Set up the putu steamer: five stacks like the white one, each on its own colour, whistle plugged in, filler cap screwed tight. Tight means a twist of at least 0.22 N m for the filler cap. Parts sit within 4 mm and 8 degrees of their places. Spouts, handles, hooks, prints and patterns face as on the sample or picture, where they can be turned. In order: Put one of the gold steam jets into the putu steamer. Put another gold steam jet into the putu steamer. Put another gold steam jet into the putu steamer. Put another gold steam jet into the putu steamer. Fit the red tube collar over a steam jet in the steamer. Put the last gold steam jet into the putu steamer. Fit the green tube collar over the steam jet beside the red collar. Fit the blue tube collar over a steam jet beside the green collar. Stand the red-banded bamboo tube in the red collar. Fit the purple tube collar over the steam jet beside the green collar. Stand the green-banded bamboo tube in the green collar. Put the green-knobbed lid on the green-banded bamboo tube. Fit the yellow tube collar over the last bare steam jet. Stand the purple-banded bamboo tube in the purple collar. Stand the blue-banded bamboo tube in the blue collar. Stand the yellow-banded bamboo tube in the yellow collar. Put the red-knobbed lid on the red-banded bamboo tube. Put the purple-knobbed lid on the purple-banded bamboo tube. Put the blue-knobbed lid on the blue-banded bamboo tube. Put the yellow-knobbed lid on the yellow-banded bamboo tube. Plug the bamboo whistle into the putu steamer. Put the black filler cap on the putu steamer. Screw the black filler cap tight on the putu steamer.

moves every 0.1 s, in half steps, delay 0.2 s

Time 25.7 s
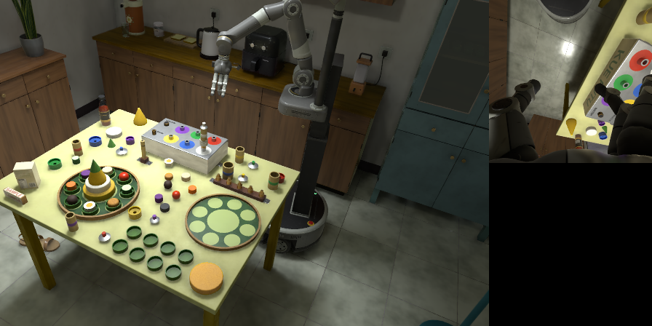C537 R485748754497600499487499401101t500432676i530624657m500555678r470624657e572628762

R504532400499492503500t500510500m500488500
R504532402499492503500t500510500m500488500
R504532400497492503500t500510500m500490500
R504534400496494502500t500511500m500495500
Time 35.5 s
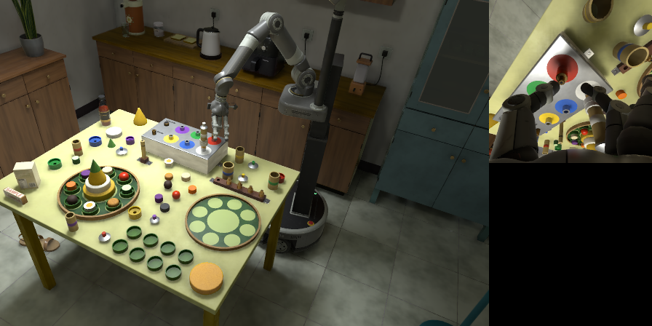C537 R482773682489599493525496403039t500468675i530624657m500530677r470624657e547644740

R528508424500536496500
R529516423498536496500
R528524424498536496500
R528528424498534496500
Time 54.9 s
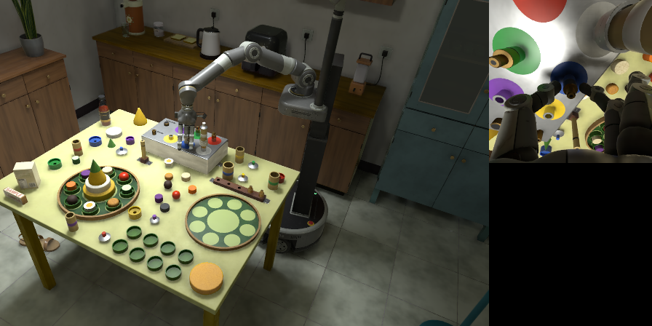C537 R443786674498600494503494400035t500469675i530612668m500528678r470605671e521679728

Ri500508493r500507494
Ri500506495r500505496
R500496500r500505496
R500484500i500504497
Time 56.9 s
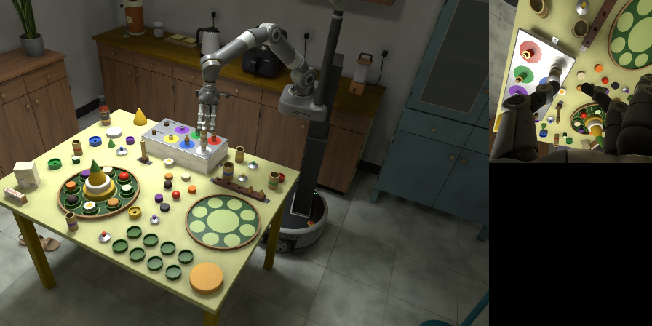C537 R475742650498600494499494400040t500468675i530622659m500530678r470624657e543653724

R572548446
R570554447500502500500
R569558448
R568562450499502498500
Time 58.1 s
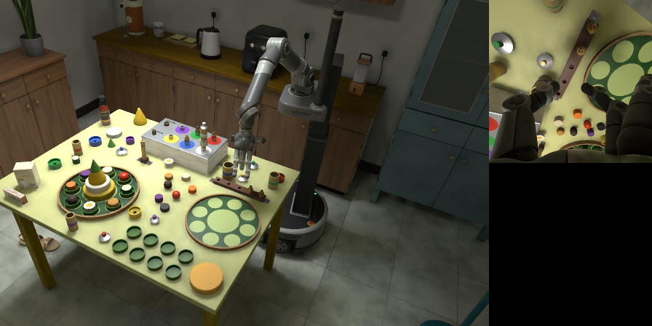C537 R521781615499600494493494400040t500468675i530622659m500530678r470624657e554662699

R539558470500502500500
R525544482
R512532492
R504514498
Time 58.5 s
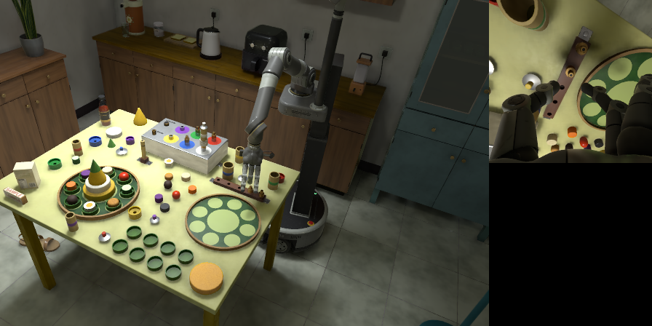C537 R531795607500600495492495400040t500468675i530622659m500530678r470624657e556671690

hold
R500498500
hold
R500502500
R500508500
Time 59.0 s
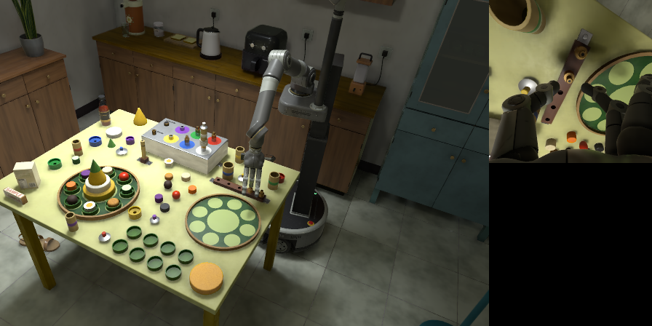C537 R532798607500600494492494400040t500468675i530622659m500530678r470624657e557673688

R500516500
R501528502
R501538502t500499500i500502498
R500540500t500502500i500501499m500496499r500499501
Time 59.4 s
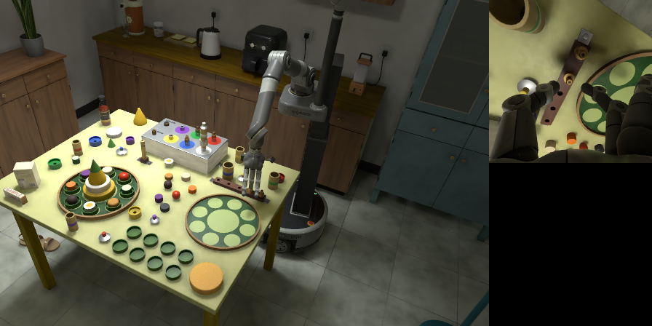C537 R532800607500600494492494400040t500468675i530622659m500530678r470624657e556674688

R500536500i500503498m500497500r500501500
R503528501t500504501m500496501
R500518500t500504501m500497501
R500508500t500504500m500496500
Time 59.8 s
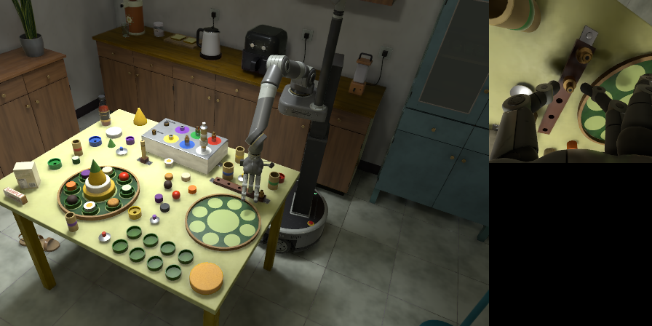C537 R532809607500600494492494400036t500469675i530622660m500528677r470625657e555679686

Rt500505500m500495500
Rt500505500m500495500
Rt500505500m500495500
R501500502t500501499m500498499
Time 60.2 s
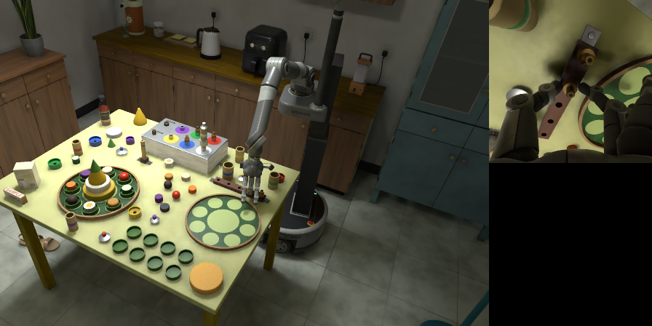C537 R532811607500600494492494400028t500473676i530624657m500524678r470623658e555681685

Rt500504498i500498502m500493497r500500499
R500498500t500507498i500493506m500488496r500496503
R500486500t500509497i500493506m500487495r500493506
R499468503i500492506r500493505
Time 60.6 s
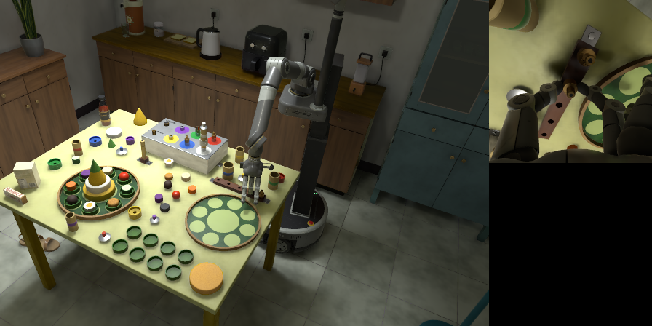C537 R532811607500600494492494400024t500475676i530624658m500522678r470621660e555681685

R494448507t500509497i500492506m500487496r500494504
R487432515500498500500i500492506r500495503
R473420527500496500500i500492505r500492505
R461414541500496500500i500492505r500492505
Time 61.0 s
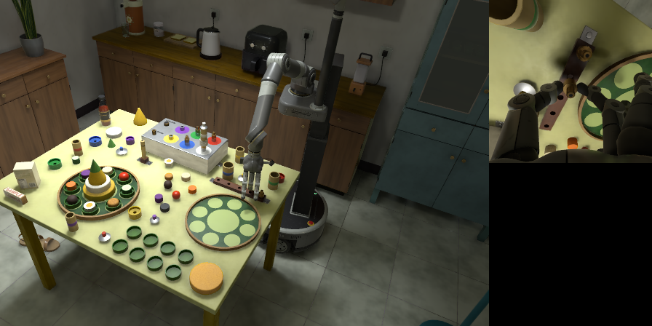C537 R531803608500600494492494400022t500475676i530614666m500521678r470611668e555676687

R454414549500494500500i500492505r500492505
R451416552500494500500i500492505
R449420553502494499500i500492504r500497502
R446424555502494499500
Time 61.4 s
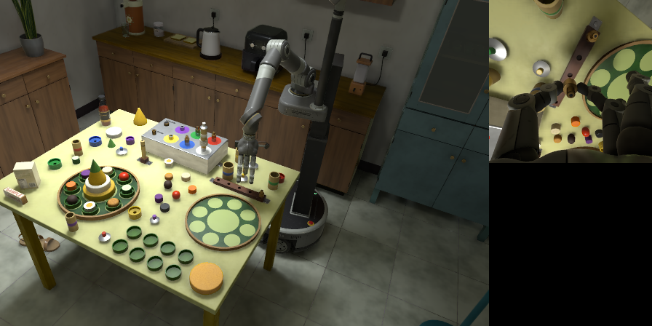C537 R522784617499600493497493400022t500475676i530604672m500521678r470602673e554664698

R443428558502494499500
R442430561502494499500i500497501r500501499
R442434561502492499500
R440438562502492499500
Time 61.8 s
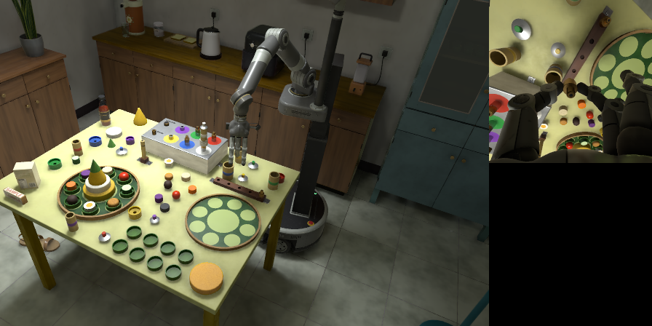C537 R510768629500600493501493400022t500475676i530597675m500521678r470601674e552654710

R437440565500494500500r500498501
R433444567500494500500
R434448569502492499500
R432452569502492499500
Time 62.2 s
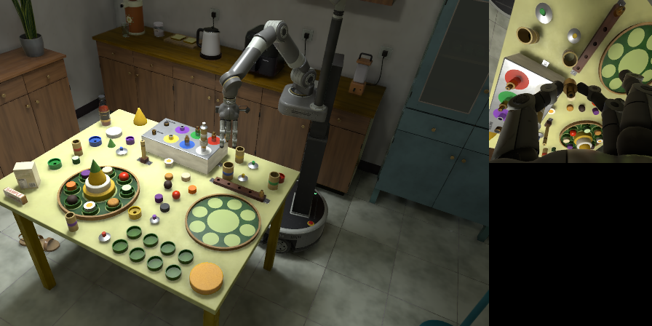C537 R496754644500600493507493400022t500475676i530595676m500521678r470601674e551648721

R431460570502492499500
R430464573500492500500
R429472576500492500500
R427478576502492499500
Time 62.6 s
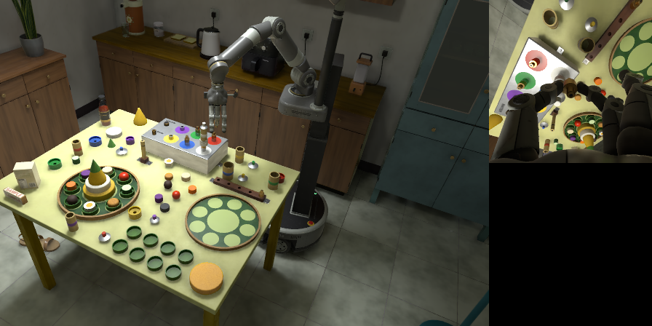C537 R481744659501600494514494401022t500475676i530595676m500521678r470599675e548646730

R425488577502492499500
R425498577500492500500
R425510577500492500500
R427520576501492502500
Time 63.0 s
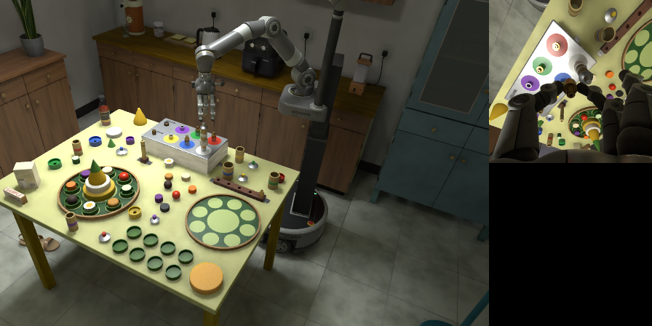C537 R465740676502600494520494402022t500475676i530595676m500521678r470599675e542648736

R430534573501492502500
R432544569501492502500
R437556565500492500500
R443568558500494500500
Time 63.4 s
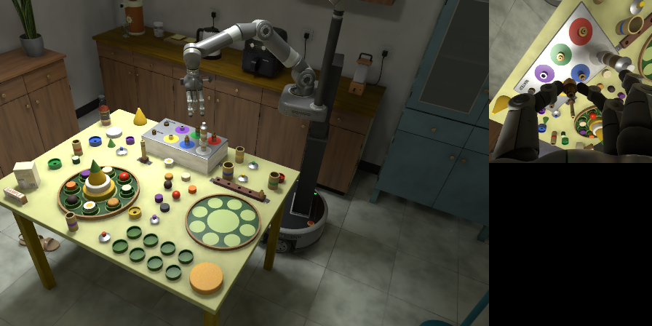C537 R449746693502600494527494404022t500475676i530595676m500521678r470599675e534655742

R448578551501494502500
R456584544501494502500
R467582534
R478574525499498503500
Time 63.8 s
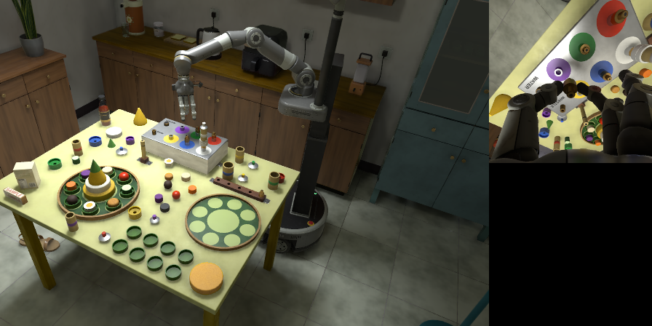C537 R436762705503600494532494405022t500475676i530595676m500521678r470599675e524666746

R487554515499498503500
R494536507
R497518503
hold
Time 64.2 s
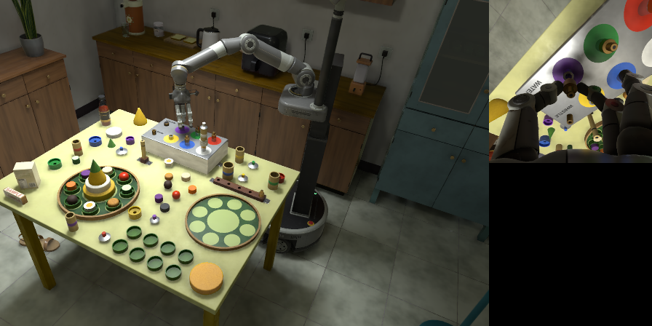C537 R432776710503600494533494406022t500475676i530595676m500521678r470599675e518676748

hold
hold
R502508499
R504516498499500503500
